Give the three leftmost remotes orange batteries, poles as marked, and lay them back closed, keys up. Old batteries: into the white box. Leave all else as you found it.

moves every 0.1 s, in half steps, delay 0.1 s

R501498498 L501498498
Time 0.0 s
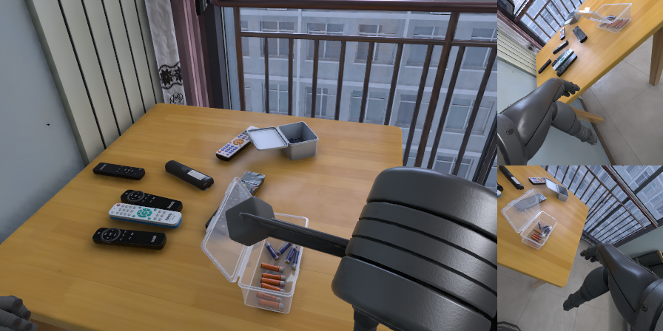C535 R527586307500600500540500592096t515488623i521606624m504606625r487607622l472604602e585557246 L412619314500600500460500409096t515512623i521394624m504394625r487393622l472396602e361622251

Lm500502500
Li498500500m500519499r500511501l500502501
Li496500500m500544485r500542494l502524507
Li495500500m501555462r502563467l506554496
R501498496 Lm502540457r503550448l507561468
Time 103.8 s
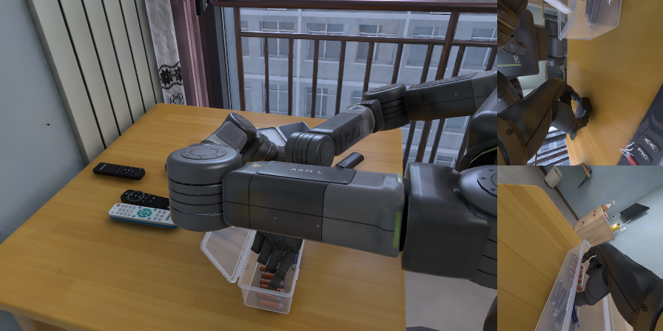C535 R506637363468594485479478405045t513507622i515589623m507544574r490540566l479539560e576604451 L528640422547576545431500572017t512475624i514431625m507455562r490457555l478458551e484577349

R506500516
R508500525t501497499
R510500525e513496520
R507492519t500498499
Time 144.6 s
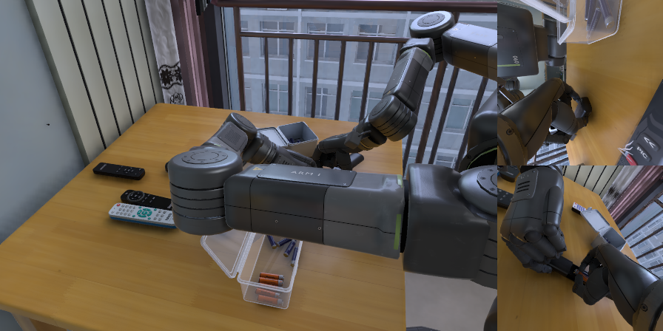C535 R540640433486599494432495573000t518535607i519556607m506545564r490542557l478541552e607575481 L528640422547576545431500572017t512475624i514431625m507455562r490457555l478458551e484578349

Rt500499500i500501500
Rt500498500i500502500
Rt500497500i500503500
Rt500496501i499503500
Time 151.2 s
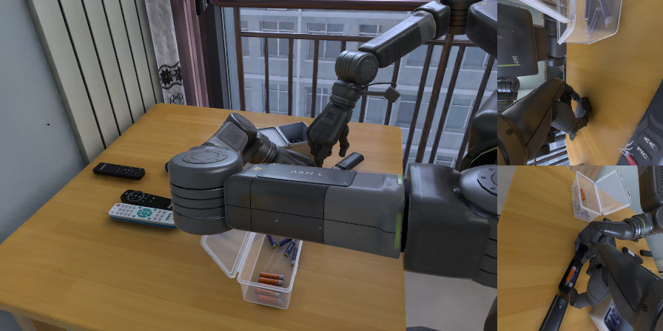C535 R543631436506600506426509433041t515508617i515585618m506544574r490540566l479539559e623561484 L528640422547576545431500572017t512475624i514431625m507455562r490457555l478458551e484578349

R489510501476500529500
R491510502479500525500
R496506501485500517500
hold
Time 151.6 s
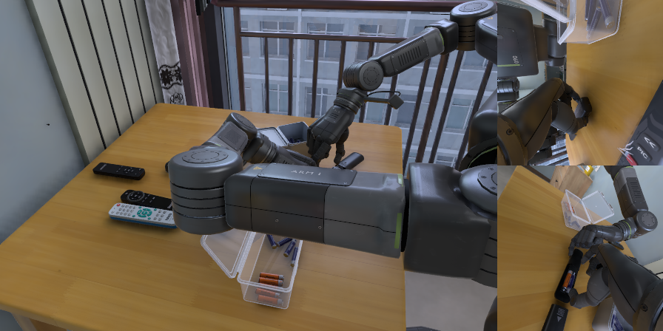C535 R540633435488599489427483433041t515508617i515585618m506544574r490540566l479539559e632572486 L528640422547576545431500572017t512475624i514431625m507455562r490457555l478458551e484578349

hold
hold
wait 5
R499500498
R499504498500498500500
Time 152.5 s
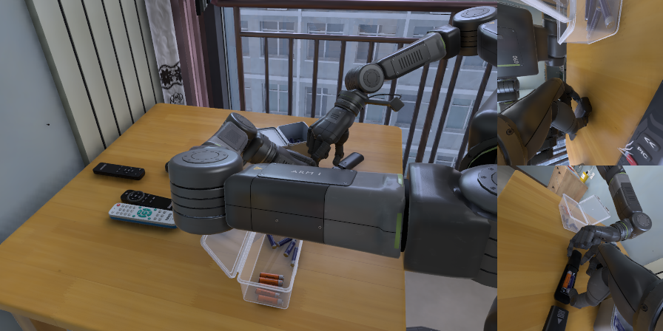C535 R540634435484598486428479434041t515508617i515585618m506544574r490540566l479539559e634574485 L528640422547576545431500572017t512475624i514431625m507455562r490457555l478458551e484578349

R499508498
R500508500
R501508498
R501508498
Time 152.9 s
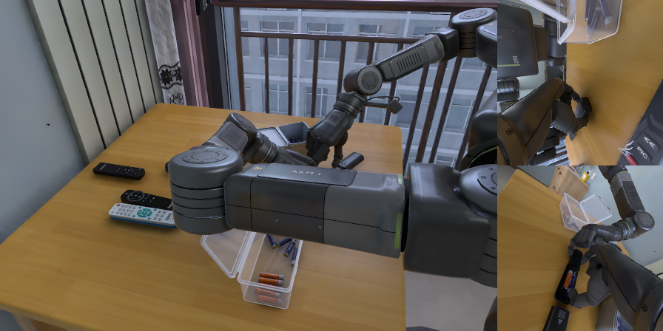C535 R539635435485598486429479433041t515509617i515585618m506544574r490540566l479539559e633575485 L528640422547576545431500572017t512475624i514431625m507455562r490457555l478458551e484578349

R499506496
R497504495
R496504493t500499501e490496499
R494504492
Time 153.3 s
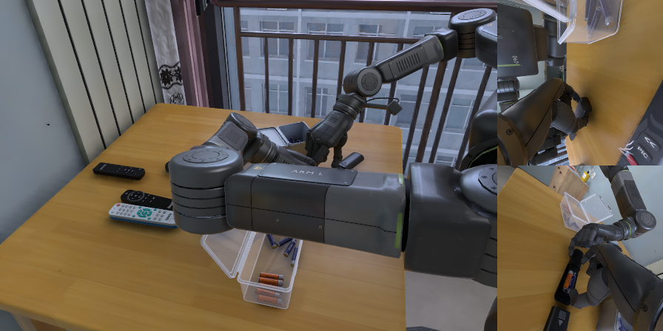C535 R539636435485598486428479433041t515509617i515585618m506544574r490540566l479539559e632574485 L528640422547576545431500572017t512475624i514431625m507455562r490457555l478458551e484578349

R494502492 Lt507461483
R494502492
R494502492t501500500
R496502493
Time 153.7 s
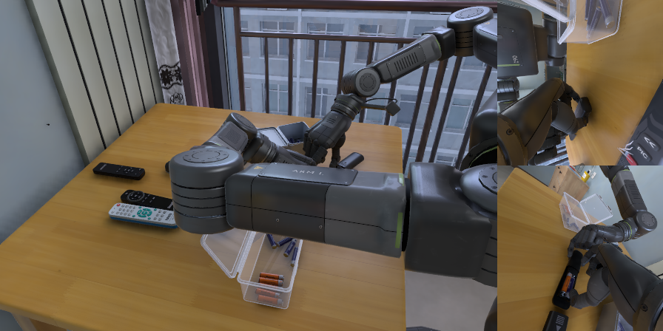C535 R538636434485598486428480433042t514508617i515585618m506544574r490540566l479539559e630574485 L528640422547576545431500572017t512475624i514431625m507455562r490457555l478458551e484578349

R498502493
Rt502500500
hold
hold
R502498499
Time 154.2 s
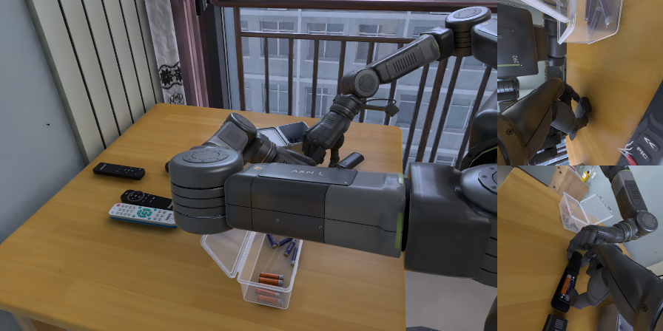C535 R537636433485598486429479433041t515508617i515585618m506544574r490540566l479539559e629574485 L528640422547576545431500572017t512475624i514431625m507455562r490457555l478458551e484578349

R504494501
R506490502
R505490504t501500501
R511492507t499500500
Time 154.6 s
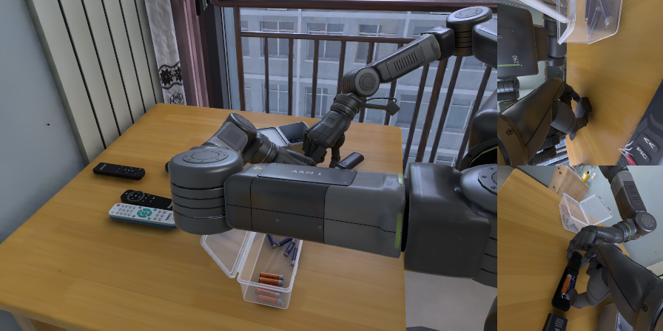C535 R538635433485598486429479433041t516508617i515585618m506544574r490540566l479539559e630574485 L528640422547576545431500572017t512475624i514431625m507455562r490457555l478458551e484578349

R515494512
R514496510
hold
hold
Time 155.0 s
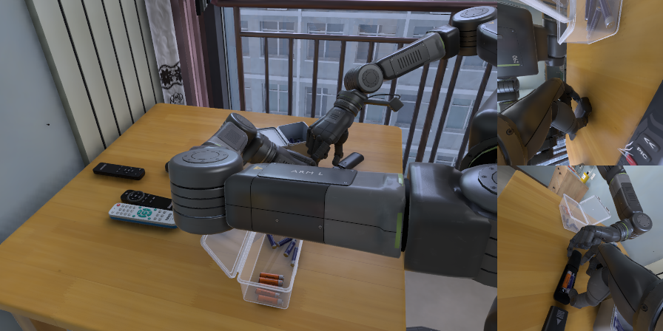C535 R540634435484598486429479433041t515508617i515585618m506544574r490540566l479539559e634574485 L528640422547576545431500572017t512475624i514431625m507455562r490457555l478458551e484578349

hold
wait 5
R500500500500498500500
R499502502500496500500
R500506500
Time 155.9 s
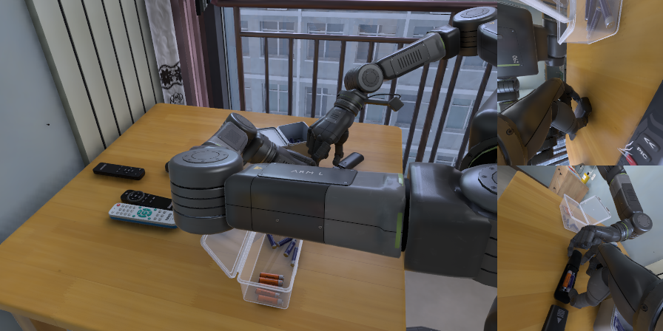C535 R540634436485598485429479433041t515508617i515585618m506544574r490540566l479539559e634574485 L528640422547576545431500572017t512475624i514431625m507455562r490457555l478458551e484578349

R500508500
R500508500
R500508500
R499506498
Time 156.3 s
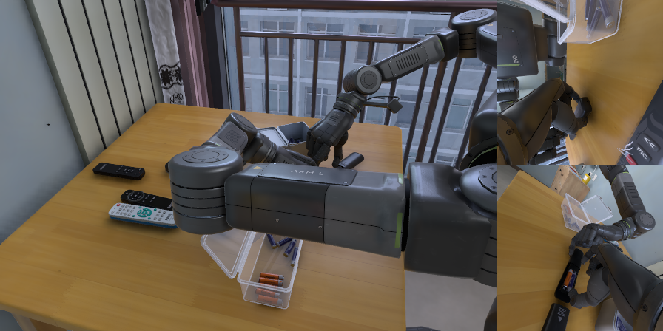C535 R540636436485598485430479432041t515508617i515585618m506544574r490540566l479539559e633575485 L528640422547576545431500572017t512475624i514431625m507455562r490457555l478458551e484578349

R497504495
R496504493
R494502492
R494504492
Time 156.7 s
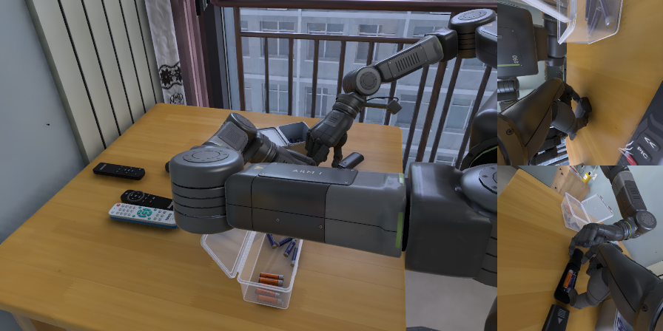C535 R539636435485598486429479432042t515507617i515585618m506544574r490540566l479539559e632575485 L528640422547576545431500572017t512475624i514431625m507455562r490457555l478458551e484578349

R494504492
R492504490t499503500
R491502487
R491502487t499505500
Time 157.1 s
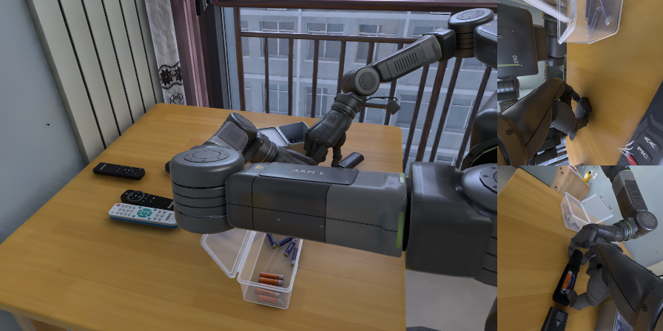C535 R538636435486598486429480432045t516505618i515585618m506544574r490540566l479539559e631575485 L528640422547576545431500572017t512475624i514431625m507455562r490457555l478458551e484578349

R491502487
Rt499507499e492498500
Rt499508498
Rt499509498
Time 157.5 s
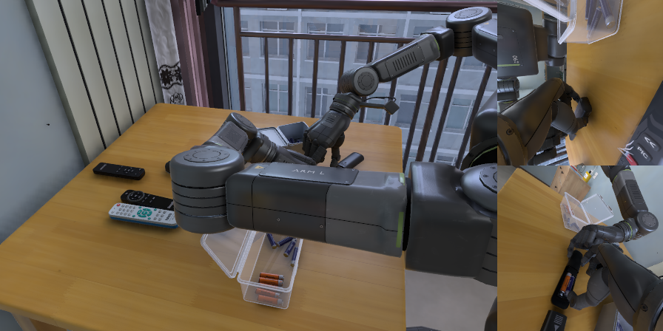C535 R538635434486598487429481432046t515504618i515585618m506544574r490540566l479539559e630574485 L528640422547576545431500572017t512475624i514431625m507455562r490457555l478458551e484578349

Rt499510497
Rt499510497
Rt499511497
R499498496
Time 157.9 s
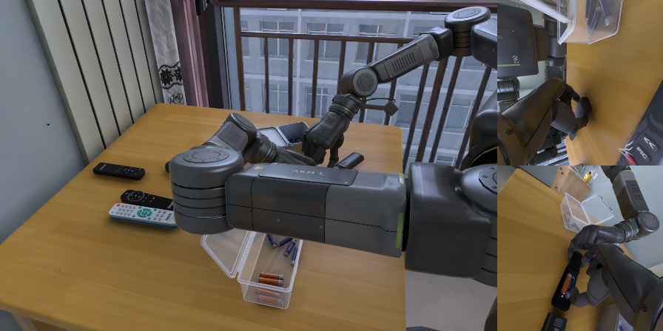C535 R537636433486598486430480432036t514513616i515585618m506544574r490540566l479539559e629574485 L528640422547576545431500572017t511475624i514431625m507455562r490457555l478458551e484578349

R502494499t500500501
R502492499t501495502
R501492498t501494502
hold
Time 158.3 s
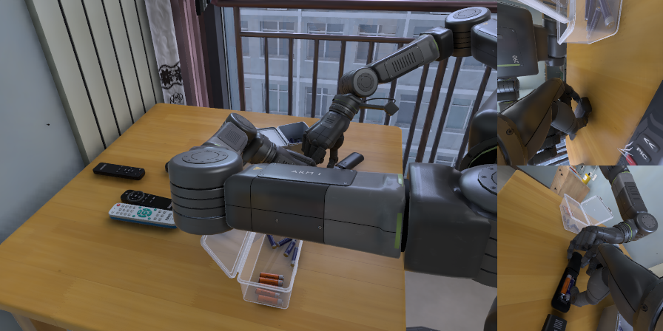C535 R537635433485598485430479432037t515512617i515585618m506544574r490540566l479539559e629574485 L528640422547576545431500572017t511475624i514431625m507455562r490457555l478458551e484578348

R501494498
R501494498t500499500i500501501
R500494500
R500494500
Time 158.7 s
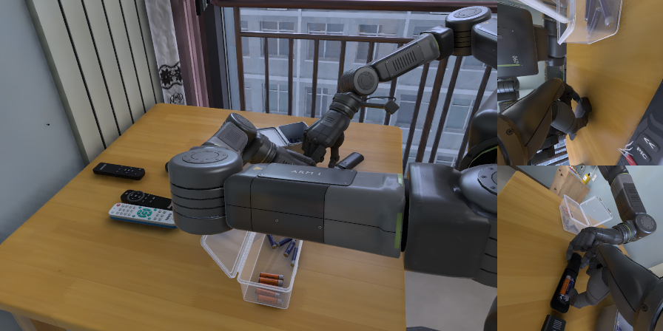C535 R537634433485598485430479432041t515509617i515585619m506544574r490540566l479539559e629574485 L528640422547576545431500572017t511475624i514431625m507455562r490457555l478458551e484578348

R500494500
R501494498
R501494498i500500499
R501494498
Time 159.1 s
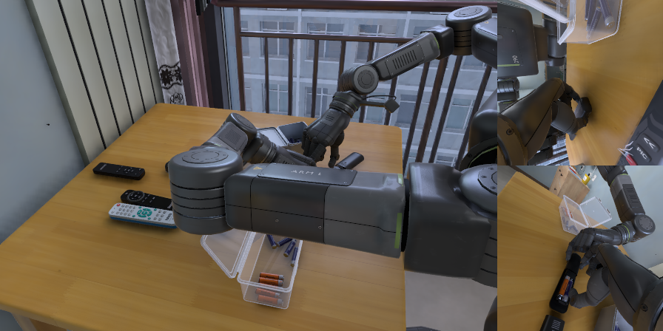C535 R537633433485598485430479432041t515508617i515586619m506544574r490540566l479539559e629573485 L528640422547576545431500572017t511475624i514431625m507455562r490457555l478458551e484578349

R503494503
R511496507
R515500512
R517502515
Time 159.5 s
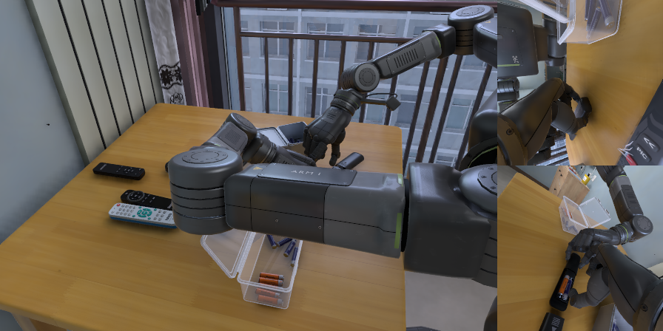C535 R538633434485598485430479432041t515508617i515586618m506544574r490540566l479539559e631573485 L528640422547576545431500572017t511475624i514431625m507455562r490457555l478458551e484578349

R517502515
R517502513
R514496510
R507486506
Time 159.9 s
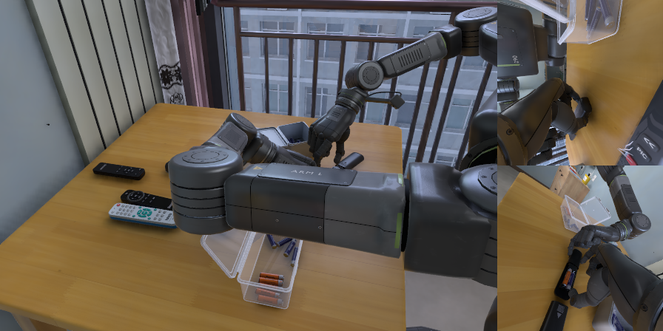C535 R541633437485598485430479432041t515508617i515586618m506544574r490540566l479539559e635574485 L528640422547576545431500572017t511475624i514431625m507455562r490457555l478458551e484578349

R502482501
hold
hold
hold
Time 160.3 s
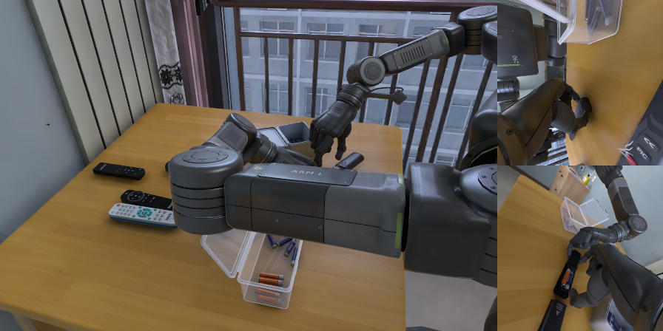C535 R542631437485598485430479432041t515508617i515586618m506544574r490540566l479539559e636573485 L528640422547576545431500572017t511475624i514431625m507455562r490457555l478458551e484578349

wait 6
R492508492500502500500
R486516484500504500500
R490514485
R496506493
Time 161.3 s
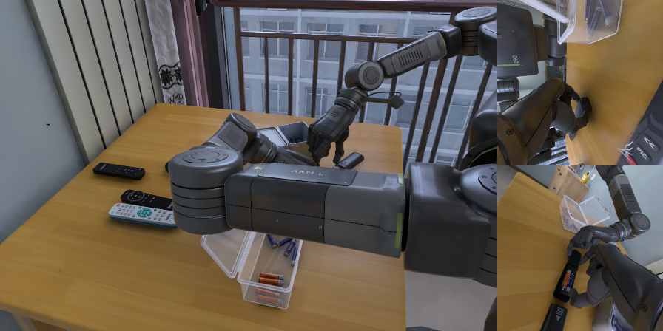C535 R540633435485598486429479433041t515508617i515586618m506544574r490540566l479539559e634574485 L528640422547576545431500572017t511475624i514431625m507455562r490457555l478458551e484578349

R501500498
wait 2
R502500499 Lt509461483
R502504499
R502508499
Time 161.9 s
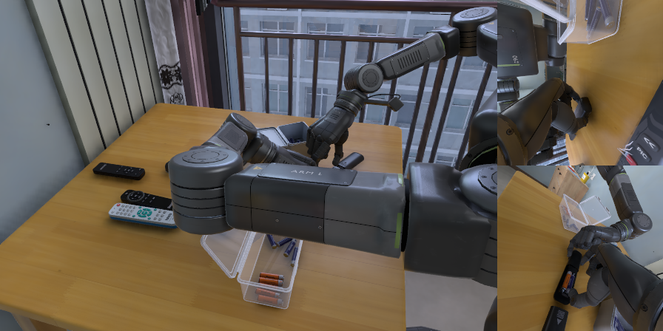C535 R540634435485598486429479433041t515508617i515586618m506544574r490540566l479539559e633574485 L528640422547576545431500572017t512475624i514431625m507455562r490457555l478458551e484578349

R502508501e498494501
R502508501e496496501
R501508498e496502499
R499506496e496504499
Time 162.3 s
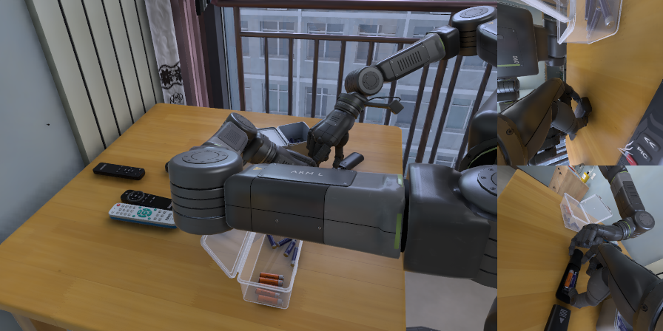C535 R540636435485598486428479433041t515509617i515586618m506544574r490540566l479539559e633574486 L528640422547576545431500572017t512475624i514431625m507455562r490457555l478458551e484578349

R495502495t500499500e492502500
R494502492e490506499
R492502492500500500500e490504499
R492502490
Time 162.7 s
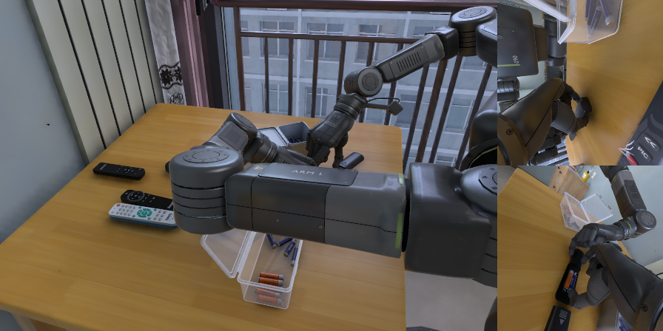C535 R539636435485598486428479433043t515507617i515586618m506544574r490540566l479539559e632574485 L528640422547576545431500572017t512475624i514431625m507455562r490457555l478458551e484578349

R492502490t500503500
R492500490
R491500489t500505499
Rt499506499
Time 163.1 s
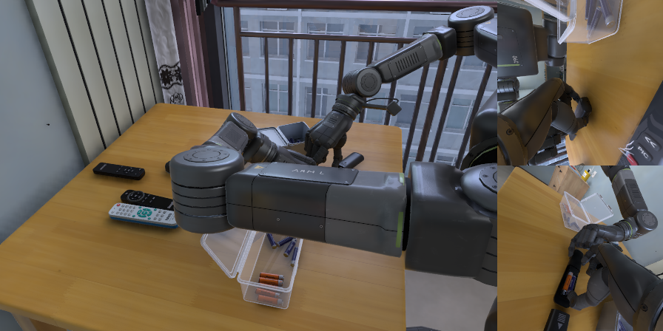C535 R538636434485598487428480433046t515504618i515586618m506544574r490540566l479539559e630573485 L528640422547576545431500572017t512475624i514431625m507455562r490457555l478458551e484578349

Rt499508499
hold
Rt499509498
Rt499510498
R494500490t499511497
R494498490
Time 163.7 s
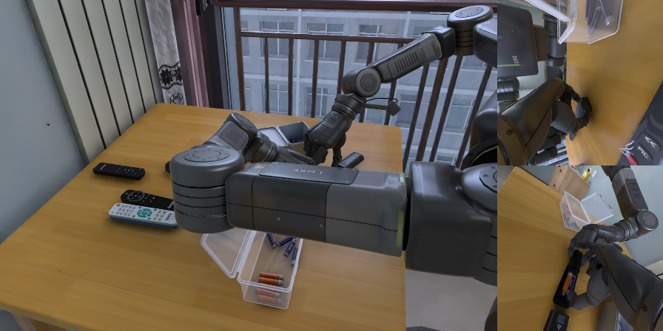C535 R538636434486598487428481433045t516504618i515586618m506544574r490540566l479539559e630573485 L528640422547576545431500572017t512475624i514431625m507455562r490457555l478458551e484578349

R494496490t498511497
Rt498512497
R492494490
R493494488t499512496
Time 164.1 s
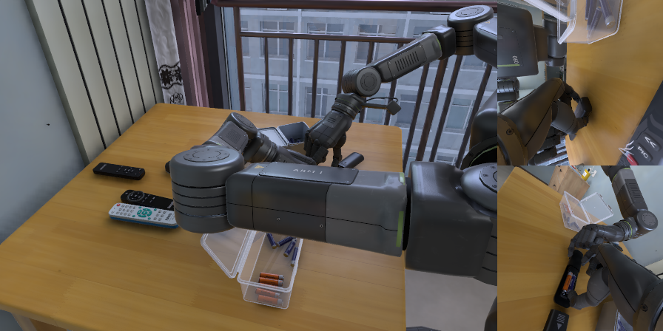C535 R538635434486598487428481433044t515506618i515586618m506544574r490540566l479539559e630573485 L528640422547576545431500572017t513475624i514431625m507455562r490457555l478458551e484578348

R493492488t499512496
R493492488
R493490488t500512496
R493490488
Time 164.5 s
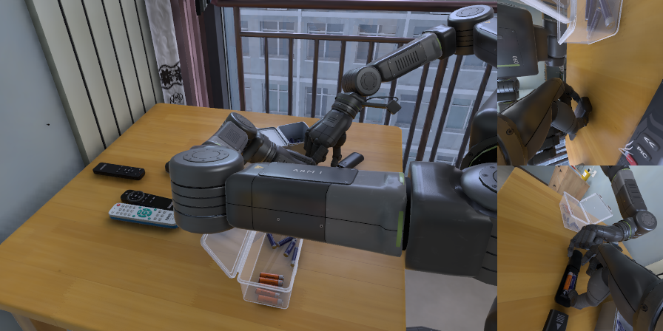C535 R538635434486598487428481433043t514507618i515586618m506544574r490540566l479539559e630573485 L528640422547576545431500572017t513475624i514431625m507455562r490457555l478458551e484578348

R493490488t500513496
R492490490
R492490490
R496494493t501502499 Lt506461483
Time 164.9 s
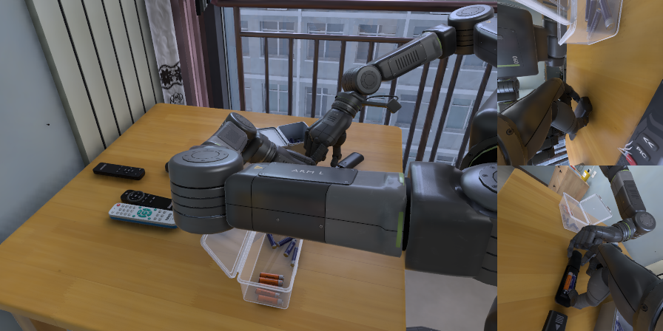C535 R538634434485598486428480433037t514513616i515586618m506544574r490540566l479539559e630573485 L527640422547576545431500572017t513475624i514431625m507455562r490457555l478458551e484578348

R504494501t501492502
R512496508t501491503
R515498512t500493502
R517502515
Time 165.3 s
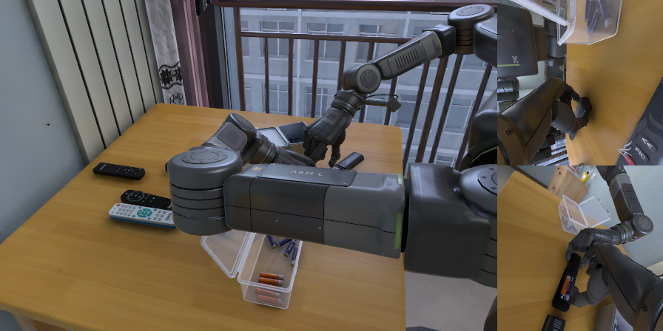C535 R538633433485598486428479433038t515511616i515586618m506544574r490540566l479539559e631573485 L527640422547576545431500572017t512475624i514431625m507455562r490457555l478458551e484578348

R517502515
R519502515
R513494512
R507486504
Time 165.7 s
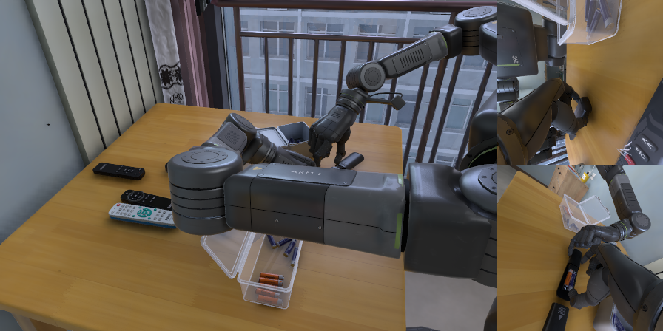C535 R541633436485598486428479433042t515508617i515586618m506544574r490540566l479539559e636574485 L527640422547576545431500572017t512475624i514431625m507455562r490457555l478458551e484578348

R502484501
hold
R500496500
hold
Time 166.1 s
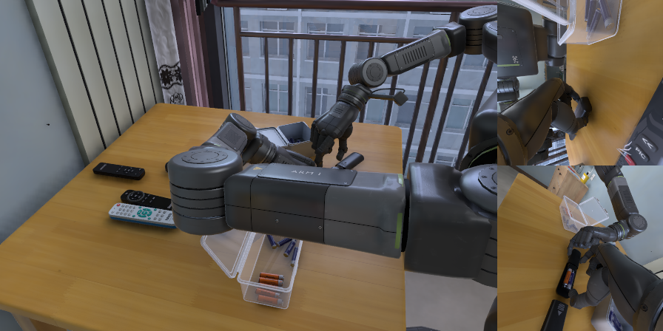C535 R542631437485598486428479433042t515508617i515586618m506544574r490540566l479539559e637573485 L527640422547576545431500572017t512475624i514431625m507455562r490457555l478458551e484578348

hold
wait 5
R489508493500498500500e479498500
R477516485500494500500
R481514486
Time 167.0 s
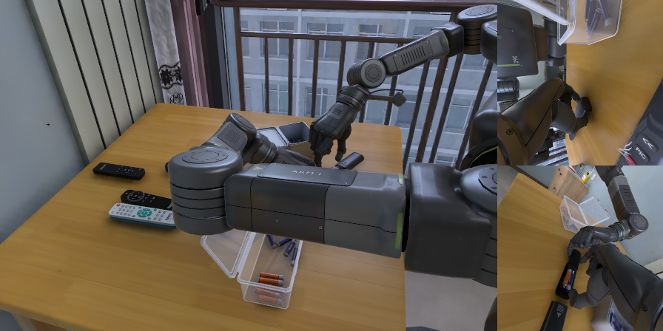C535 R541632436485598486429479433042t515508617i515586618m506544574r490540566l479539559e636573485 L527640422547576545431500572017t512475624i514431625m507455562r490457555l478458551e484578348

hold
hold
R502498501
hold
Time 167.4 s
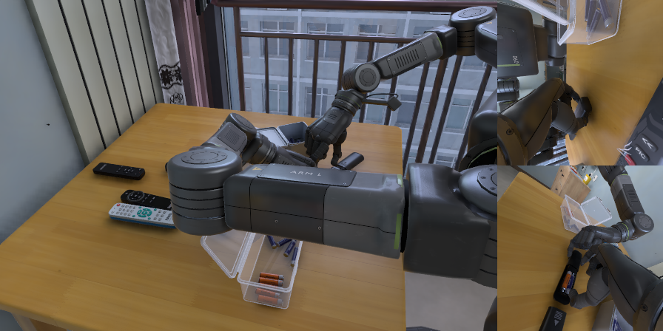C535 R539634435485598486430479432042t515508617i515586618m506544574r490540566l479539559e632574485 L527640422547576545431500572017t512475624i514431625m507455562r490457555l478458551e484578348

R500500500
R498502499
R498506499
R500508500
R502508501
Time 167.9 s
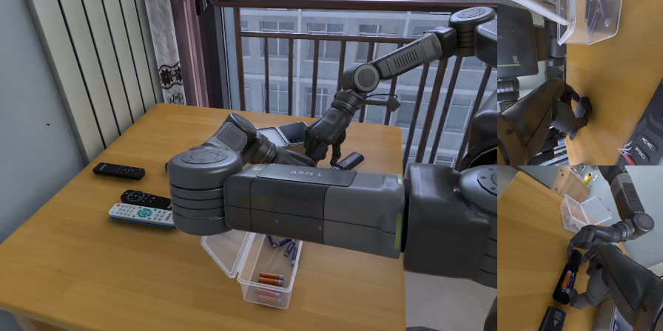C535 R538634435485598486430479431042t515508617i515586618m506544574r490540566l479539559e632574485 L527640422547576545431500572017t512475624i514431625m507455562r490457555l478458551e484578348

R502508501
R501508498
R497506495
R496504493
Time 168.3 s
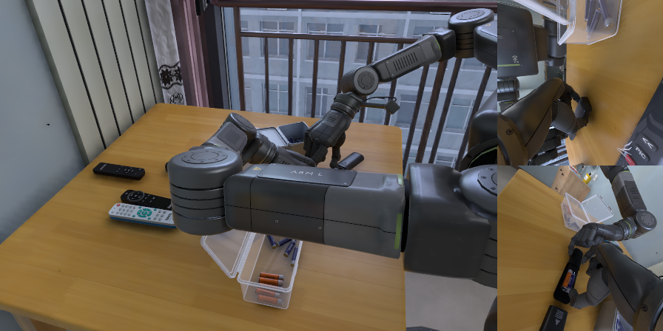C535 R538636435485598486430479432042t515508617i515586618m506544574r490540566l479539559e631575485 L527640422547576545431500572017t512475624i514431625m507455562r490457555l478458551e484578348

R494504492t500500501
R494502492
R494502490
R496502491
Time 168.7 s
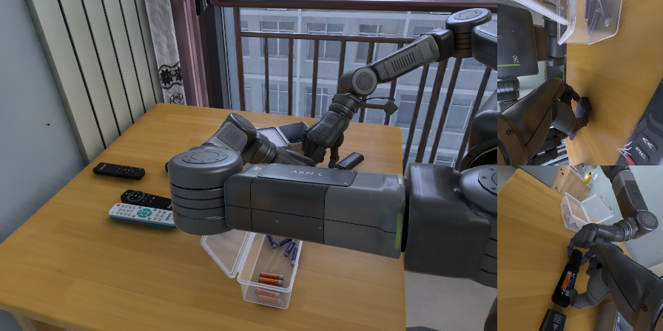C535 R537636434486598486430480431042t515508617i515586618m506544574r490540566l479539559e629575485 L527640422547576545431500572017t512475624i514431625m507455562r490457555l478458551e484578348

R496502491t500501500
R496500493
hold
hold
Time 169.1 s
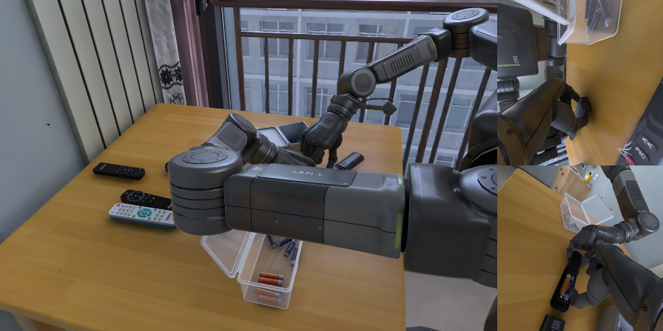C535 R536636433486598486430480431041t515509617i515585618m506544574r490540566l479539559e628575485 L527640422547576545431500572017t512475624i514431625m507455562r490457555l478458551e484578348

hold
R502498499
R504494501t501499500
R506490502i500500501
R507490504 Lt506461484
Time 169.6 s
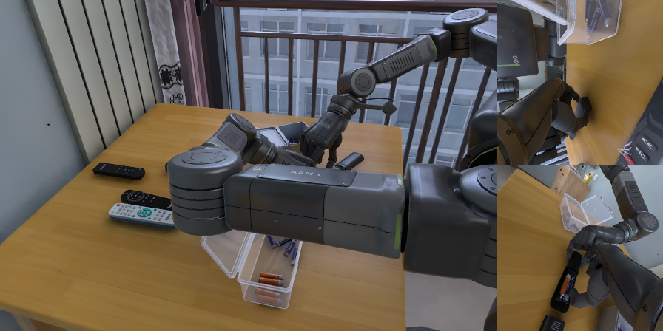C535 R536635433485598486430479431040t515509617i515585618m506544574r490540566l479539559e628575485 L527640422547576545431500572017t512475624i514431625m507455562r490457555l478458551e484578348

R512492509
R515494514t499500500
R512496509i500500499
R505498504
